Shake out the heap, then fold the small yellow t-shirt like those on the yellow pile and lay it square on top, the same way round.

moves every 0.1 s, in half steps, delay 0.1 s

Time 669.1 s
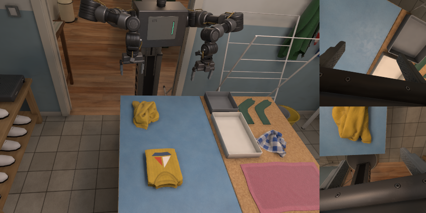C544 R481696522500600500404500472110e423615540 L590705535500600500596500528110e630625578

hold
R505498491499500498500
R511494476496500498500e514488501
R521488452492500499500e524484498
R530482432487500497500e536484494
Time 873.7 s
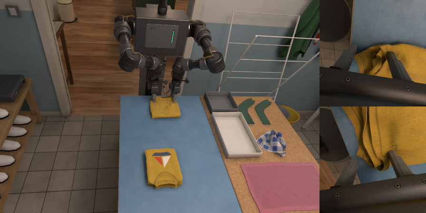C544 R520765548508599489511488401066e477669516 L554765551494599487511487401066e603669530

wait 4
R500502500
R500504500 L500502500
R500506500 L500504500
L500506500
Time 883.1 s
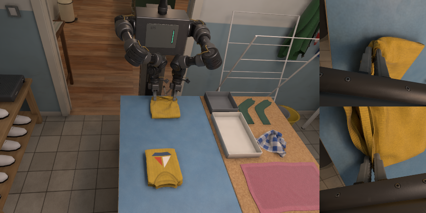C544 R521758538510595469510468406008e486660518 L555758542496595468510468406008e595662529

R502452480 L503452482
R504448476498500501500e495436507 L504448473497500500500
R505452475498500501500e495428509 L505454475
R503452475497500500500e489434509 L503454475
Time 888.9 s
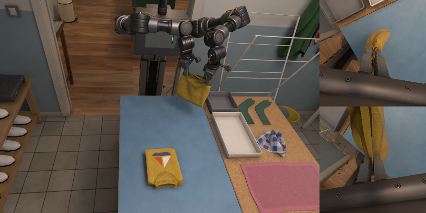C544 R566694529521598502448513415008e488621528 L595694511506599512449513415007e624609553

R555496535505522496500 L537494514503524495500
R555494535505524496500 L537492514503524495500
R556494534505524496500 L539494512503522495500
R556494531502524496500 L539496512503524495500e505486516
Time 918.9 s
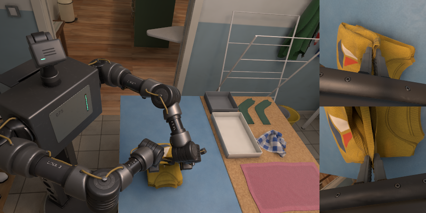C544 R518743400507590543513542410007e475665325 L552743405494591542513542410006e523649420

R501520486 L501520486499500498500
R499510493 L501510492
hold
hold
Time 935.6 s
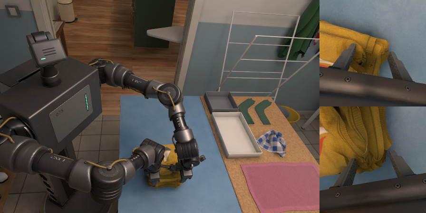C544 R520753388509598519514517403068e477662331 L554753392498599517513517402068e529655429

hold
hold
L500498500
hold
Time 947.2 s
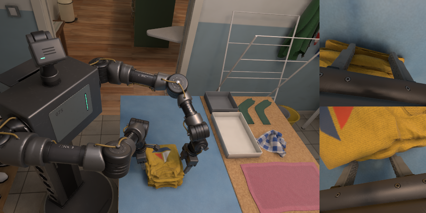C544 R507759411517598503514500401065e480667355 L560759408483598497516500401071e539661455

R511498501 L492496499
R500500500 L500500500
hold
hold
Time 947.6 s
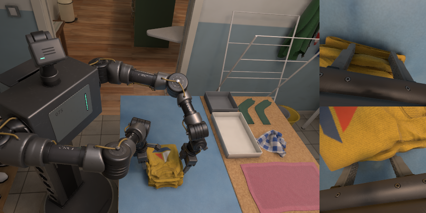C544 R507759411517599502514500401065e480669355 L559759408483599497516500401071e539660456

hold
R500500500
L498500501
hold
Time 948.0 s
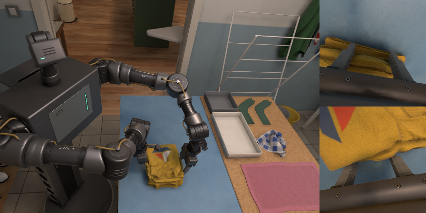C544 R507759410517598503514500401065e480669354 L559759408483598497516500401071e539660455

hold
R500498500 L498498501502500499500
R500494500 L497494500
R503492500 L496492501
R503492500500502500500 L494492499
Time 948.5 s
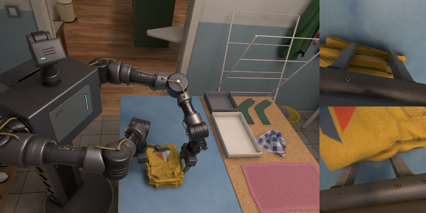C544 R507759411517598503514500401065e480669354 L559758408483599498516500401071e539660456

R503492500 L494494499
R503494500 L494494499
R503494500 L494494499
R506496501 L493494498
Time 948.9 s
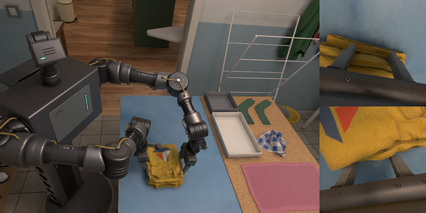C544 R508757411517598502513500401065e480668355 L558757408483599498516500401071e539659456

R507496502 L493496498
R508498504 L493498498
R507498502 L494498499
L496498498
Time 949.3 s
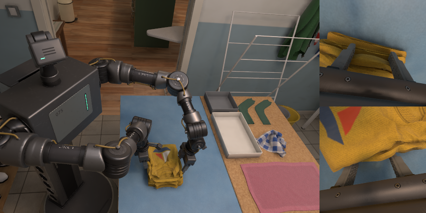C544 R509756411517598502513500401065e480668355 L556756408483599498516500401071e539658457

hold
R500500500
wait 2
R489498499 L510500502
R477498498500498500503 L521498504500500500503
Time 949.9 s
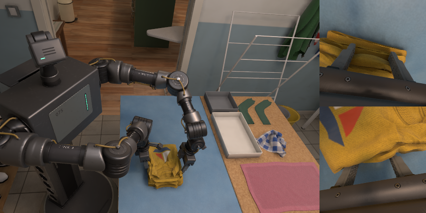C544 R510756411517598502513500401065e480668356 L556756408483599498516500401071e539658457

R471494496 L529494504498500501500
R472490494500500500510 L528488503498500501508
R479476494 L522476505
R485464494498500501508 L515464506500500500506
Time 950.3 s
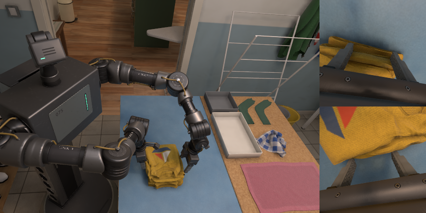C544 R505755410517598503514500401077e480667353 L561755409483598497516500401079e539658455

R492452494 L509454505
R497450493500500500505 L504450505502500499506
R501452492498500501500 L500452503500500497500
R506456492500500503506e498438501 L497456503501500494505
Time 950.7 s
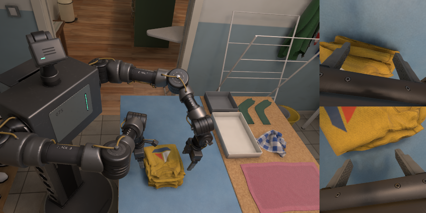C544 R503747409517599502514500401090e480662351 L563747410483598497516500401091e539653456

R511458494499500506500e498436507 L494460505501502494500
R513458494499500506505e497446505 L488460504502502493505
R519460495e495456504 L484460505502502493500
R525460493500500503506e494448508 L480460504502500493506
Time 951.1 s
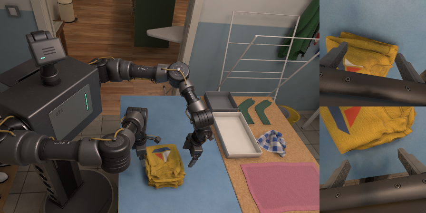C544 R505739408514599502514500401101e480652351 L562739410487599498515500401101e539647460

R529462492498500504500 L477460503501500494500
R531464493499500506500 L474464503501502494500
R528470493 L477470506501502494500
R522478495 L480478504
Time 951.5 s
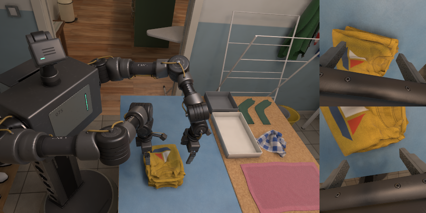C544 R510732406512599501514499401107e479644353 L558732411491600498514500401107e538641464

R512488498
hold
L498500501
R500500500
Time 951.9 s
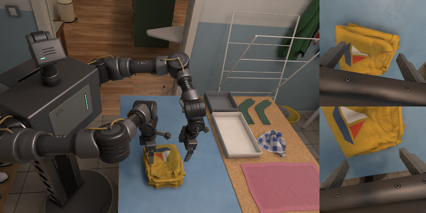C544 R513728406511599501514500401107e479642354 L555729411493600499514500401107e538639466

hold
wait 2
R500502497
hold
hold
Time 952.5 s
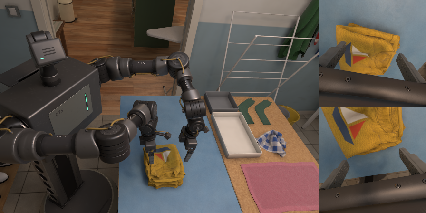C544 R513729406511599501514500401107e479642354 L555729412493600499514500401107e538639466

hold
R500498500
R500490500e500488503 L499492498e499488498
R500478500e500474503 L500478500e499474498
R498462501e500460503 L500460500e499458498
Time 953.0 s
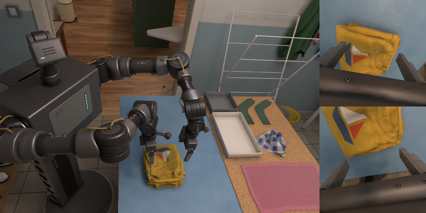C544 R514728406511599501514500401107e479642353 L555728411493600499514500401107e538639466

R497448500e498452501 L500446500e498450501
R497446500e498452501 L499446498e498450501
R499450498e500456500 L499450498e500454500
R500454500e501456502 L499454498e500454500
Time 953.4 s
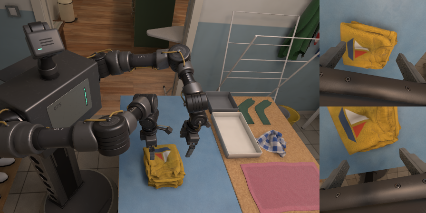C544 R513718406511599501514500401107e478633354 L555718411493600499514500401107e538630466

R500452500e500452503 L500452500e500452500
R500456500e500454503 L500456500e500456500
R498456501e500456503 L498456501e500456500
R500458500e501460502 L498458501e500458500
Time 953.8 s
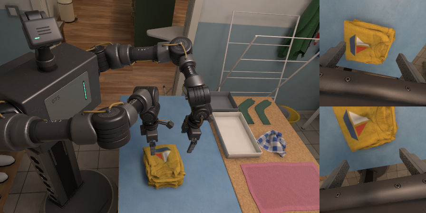C544 R514709406511599501514500401107e478624354 L555709411493600499514500401107e538621466

R500460500e501460502 L500460500e500458500
R500466500e501462502 L500464500e502462499
R499476498e501472502 L500476500e502472499
hold
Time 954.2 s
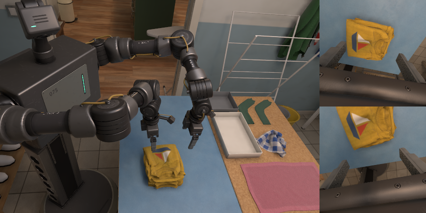C544 R514702406511599501514500401107e478616354 L555702412493600499514500401107e538613466

hold
R500500500
hold
hold
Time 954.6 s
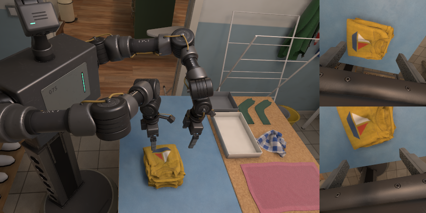C544 R513701406511599501514500401107e478614354 L555701412493600499514500401107e538611466

hold
hold
hold
hold
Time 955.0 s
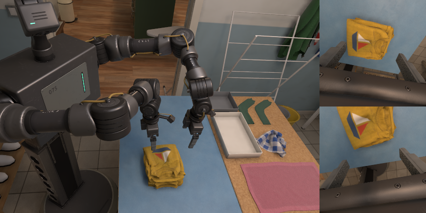C544 R513701406511599501514500401107e478614354 L555701412493600499514500401107e538611466

hold
hold
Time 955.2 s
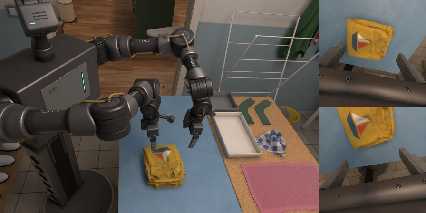C544 R513701406511599501514500401107e478614354 L555701412493600499514500401107e538611466

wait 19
R500500500
done
